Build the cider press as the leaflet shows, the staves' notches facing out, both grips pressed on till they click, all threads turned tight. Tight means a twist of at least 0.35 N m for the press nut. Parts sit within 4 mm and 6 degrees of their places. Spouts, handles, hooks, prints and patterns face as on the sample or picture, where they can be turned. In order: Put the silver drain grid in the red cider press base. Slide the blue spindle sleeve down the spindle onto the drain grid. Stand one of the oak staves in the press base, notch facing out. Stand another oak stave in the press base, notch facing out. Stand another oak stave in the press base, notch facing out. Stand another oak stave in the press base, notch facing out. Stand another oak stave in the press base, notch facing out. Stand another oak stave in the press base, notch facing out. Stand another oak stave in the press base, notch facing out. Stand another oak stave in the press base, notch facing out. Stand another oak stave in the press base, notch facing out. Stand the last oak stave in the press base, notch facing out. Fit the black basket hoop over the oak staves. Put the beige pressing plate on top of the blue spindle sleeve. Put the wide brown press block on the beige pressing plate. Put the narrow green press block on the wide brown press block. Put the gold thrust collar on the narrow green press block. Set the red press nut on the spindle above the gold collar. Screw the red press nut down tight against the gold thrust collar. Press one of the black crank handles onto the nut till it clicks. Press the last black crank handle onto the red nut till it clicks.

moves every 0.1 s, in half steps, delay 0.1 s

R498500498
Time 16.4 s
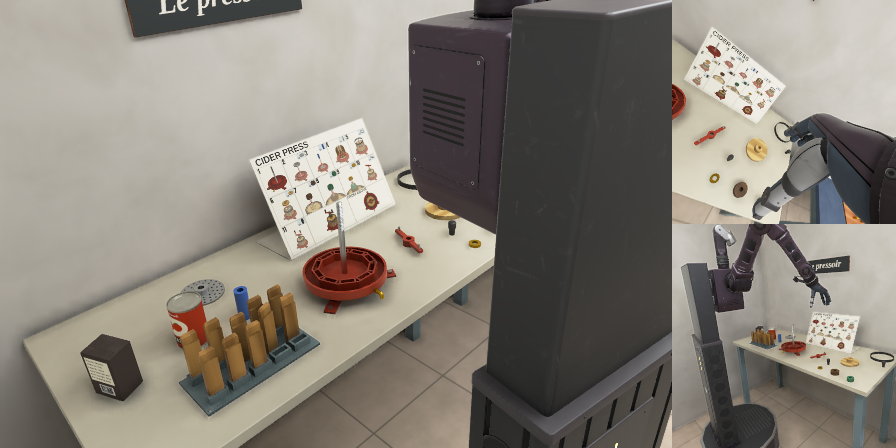C528 R582571523500600500447500585081t513490603i518589604m503590605r489590602l476588586e613480460

B501501504
B505504513
B510508525
B515512537
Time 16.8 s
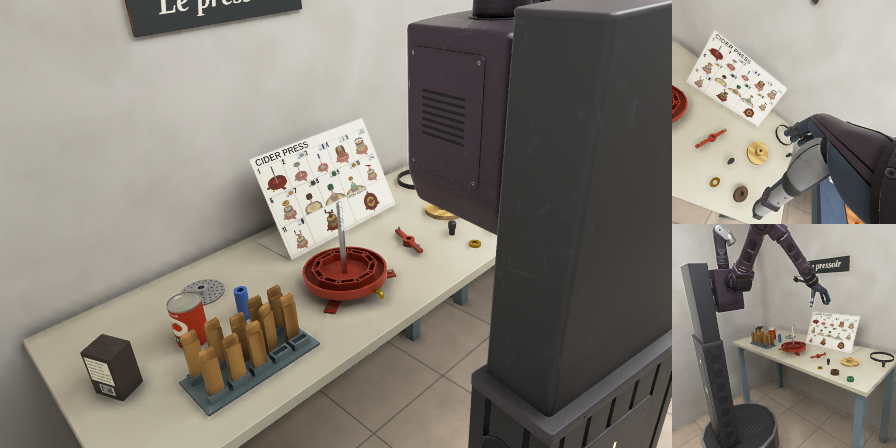C528 R577571524500600500445499584081t513490603i518589604m503590605r489590602l476588586e611480462

B520516549
B523520558
B526522565
B527524570
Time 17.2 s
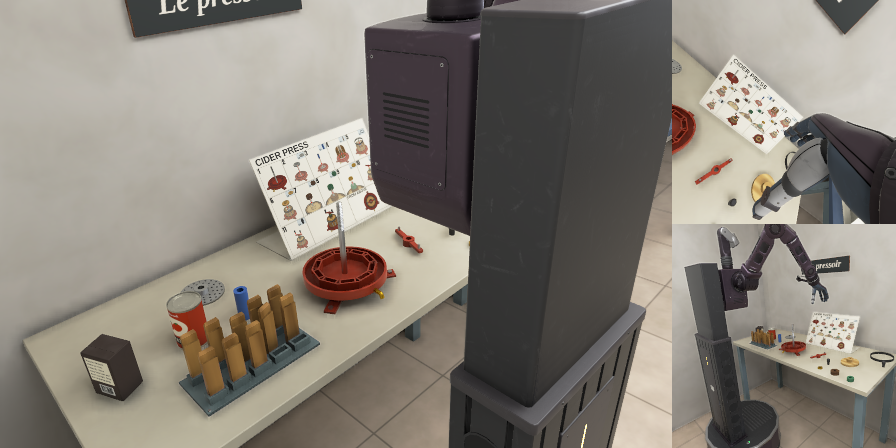C528 R544571530500600500433500574081t513490603i518589604m503590605r489590602l476588586e590480473

B529525575
B528525575
R498498498 B528525573
B527524571
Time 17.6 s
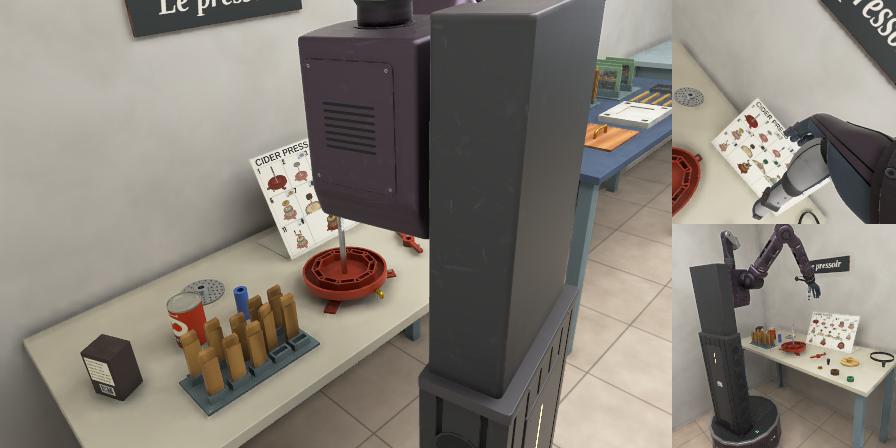C528 R496571530500600500418500557081t513490603i518589604m503590605r489590602l476588586e555480484

B525522566
B522519558
B519516549
B515512538
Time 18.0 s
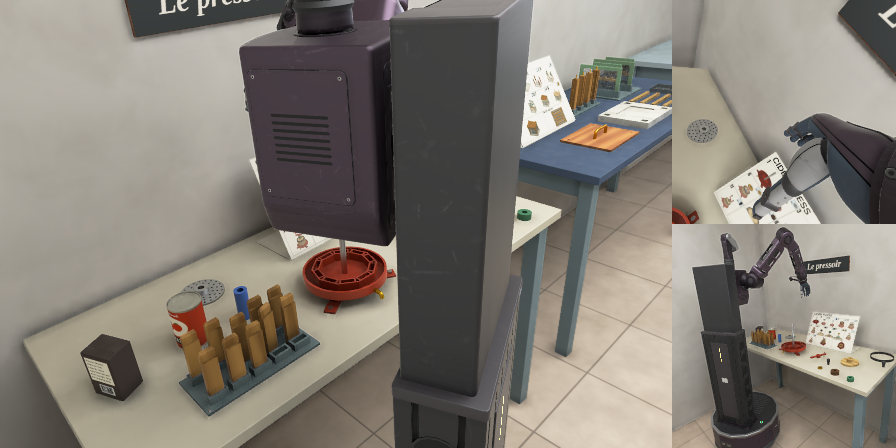C528 R456571521500600500408500540081t513490603i518589604m503590605r489590602l476588586e521480487

B510508525
B505504512
hold
hold
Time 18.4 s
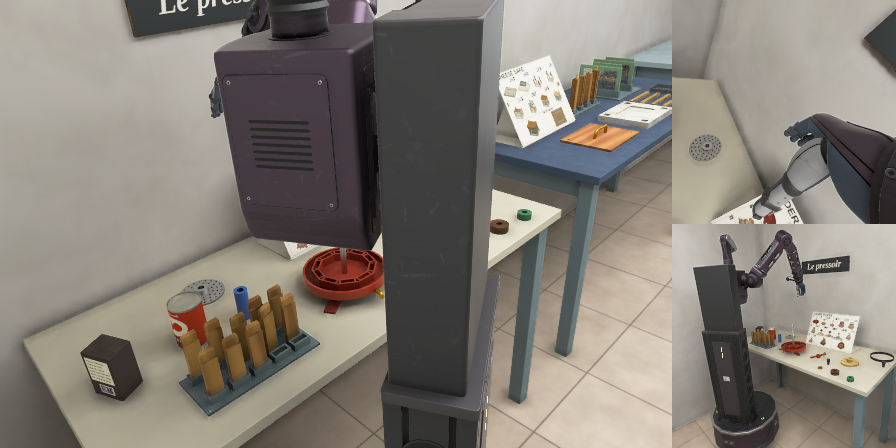C528 R443571516500600500406500534081t513490603i518589604m503590605r489590602l476588586e507480487

hold
hold
hold
hold
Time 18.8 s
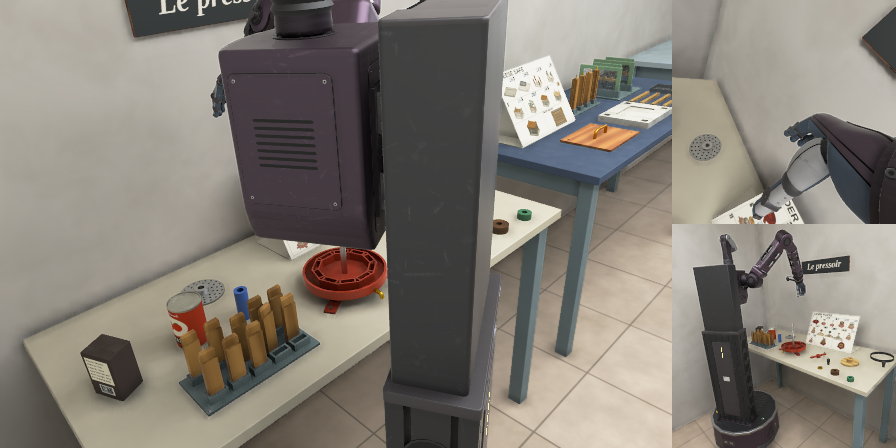C528 R444571516500600500406500534081t513490603i518589604m503590605r489590602l476588586e508480487

hold
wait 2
Ri501500500r500491501l500498501
Rm501500500r500464495l502480506
Ri502500500m502500500r502446473l505455497
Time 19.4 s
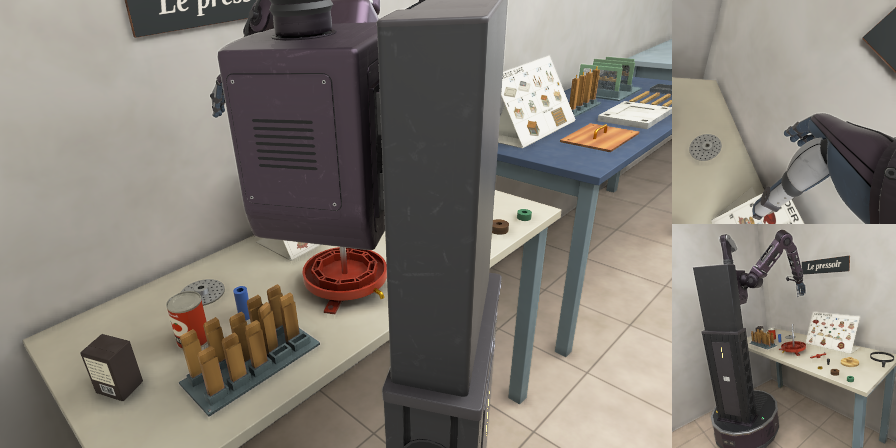C528 R444571516500600500406500534081t513490603i518589604m503590605r489588602l476587586e507480487

Rr502456456l506448473
Rl504466460
hold
Rl500500487
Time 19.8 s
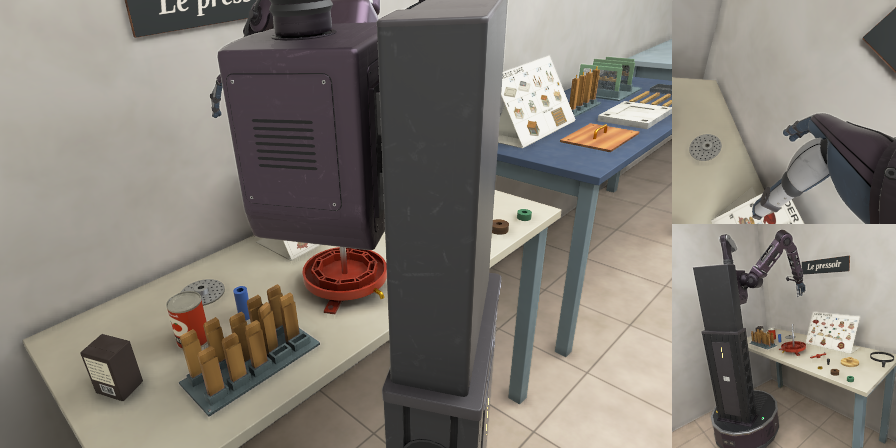C528 R444571516500600500406500534081t513490603i520589604m505590605r491533564l482532565e507480487

Rr500500498l501500498
Rr500500498l500500498
R498502502499502504500
R497510508497504510500r500500498
R498518516498506516500
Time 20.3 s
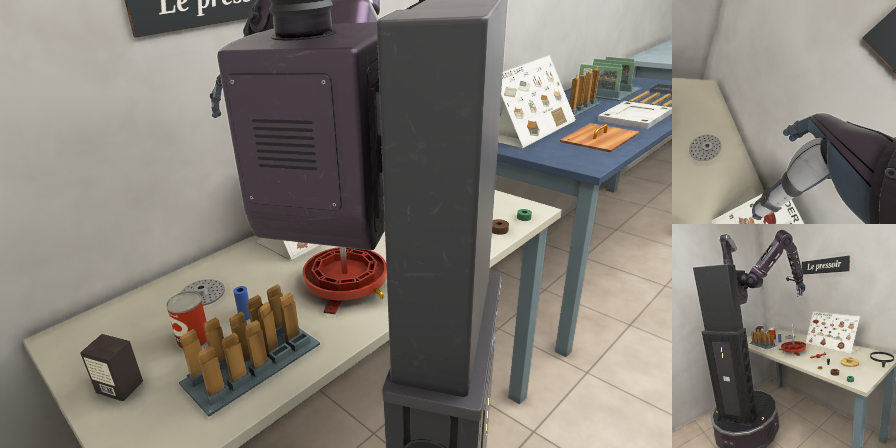C528 R444571516499600500406499535081t513489603i520589604m505590605r491533558l482532551e508481487

R497528525497510523500
R495538527495514525500r500500499
R493552527493516525500e549592552
R491568521493518523500e547610554
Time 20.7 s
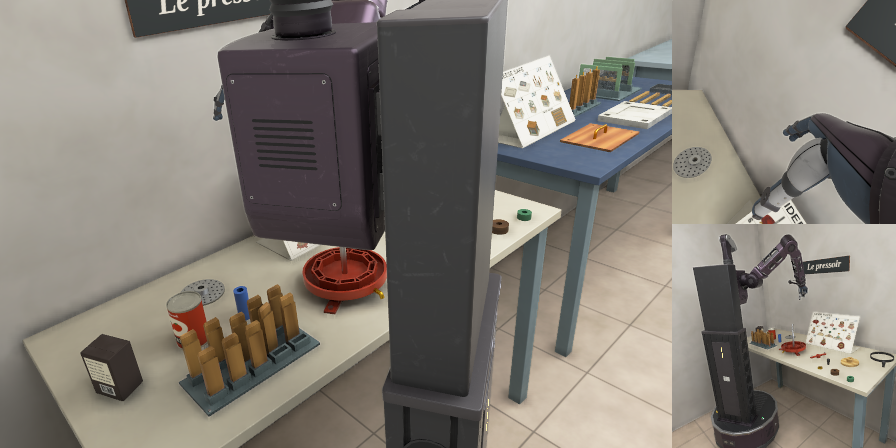C528 R443577521485599498410487541081t513489603i520589604m505590605r491533557l482532550e515491495

R485586512490518517500e539628554
R479600497489518511500e524636547
R471612477487514506500e509640539
R464614456486508500500e494640529
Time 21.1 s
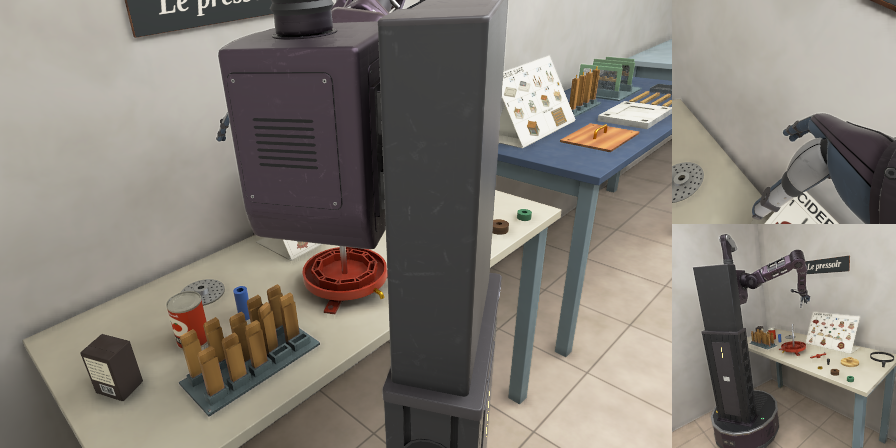C528 R440593523472596493418479553081t513489603i520589604m505590605r491533556l482532550e523515505

R458612437483502494500e480632521
R454602423483498490500e469622512
R453588417483492490500e462606505
R457570417487488490500
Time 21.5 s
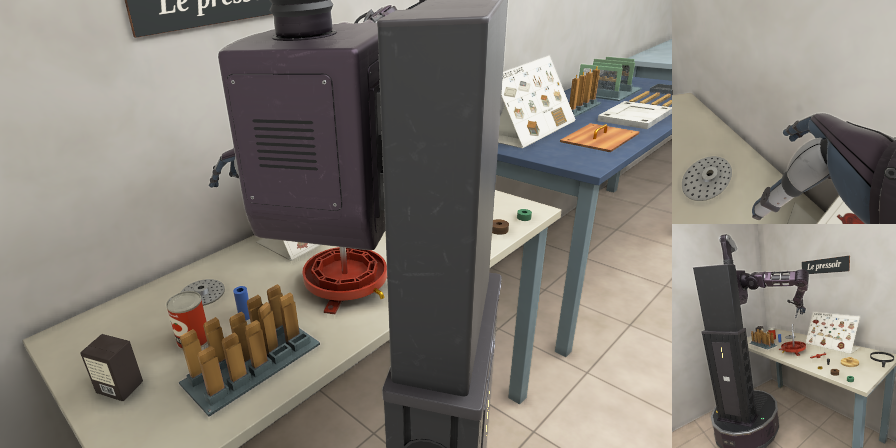C528 R432616512474595483419489557081t513489603i520589604m505590605r491533556l482532550e520541510

R464554424489488491500
R474538439491490493500
R483522460495492495500
hold
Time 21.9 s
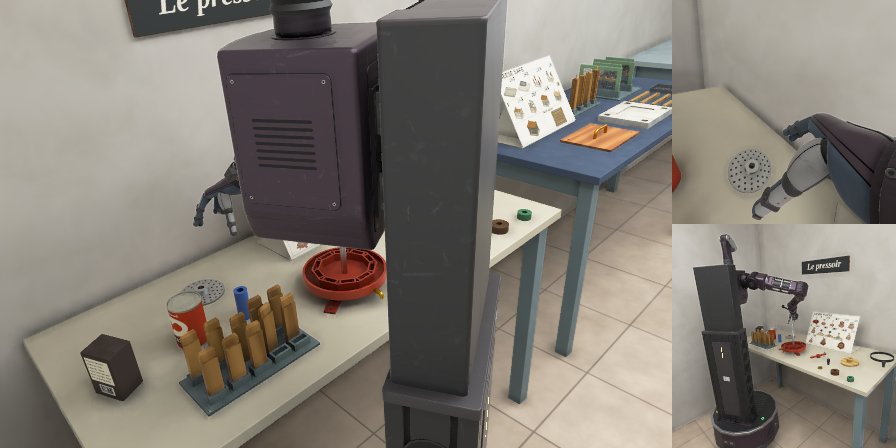C528 R425627497482595473414498551081t513489603i520589604m505590605r491533556l482532550e512557509

hold
R500498498
hold
hold
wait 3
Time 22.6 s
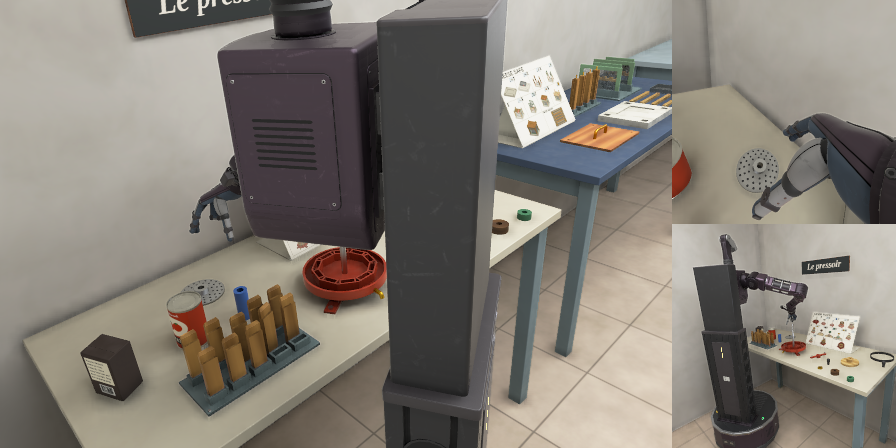C528 R424629495484595472413500550081t513489603i520589604m505590605r491533556l482532550e511558509

hold
R492502503498496500500t500509501i500488501m500491500
R483506510496492502500t500512501i500485501m500488500
R466516520494484503500t500513501i500487500m500488500
R453528526492478503500t500512500i500490500m500488500
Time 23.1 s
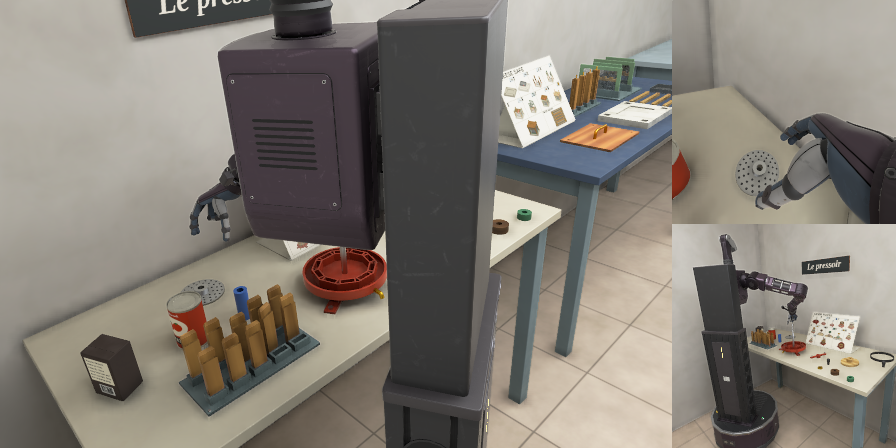C528 R422630496484594470412500547067t513499605i520576605m505580605r491533556l482532550e510559509

R448542523493476505500t500506500i500495500m500490500
R451558512493476505500t500506500i500495500m500495500
R465572494495480505500i500499500e447554481
R475578481494484503500t501517498i500492499m500494498r500501498l500501498e460570469
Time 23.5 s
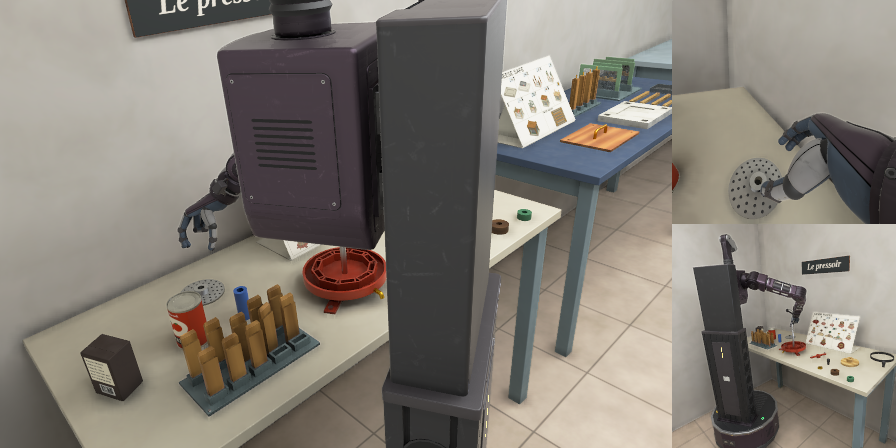C528 R413639500488592462405500531050t513508605i520569605m505570605r491533556l482532550e499564508

R489570477496488501500t500505500i500497500m500497500r500501499l500500499e476564469
R494552483498492502500t501517497i499491499m500490498r500500498l501500498
R497532488t499493501i500504501m500502501r500500501l501500501
R499516494
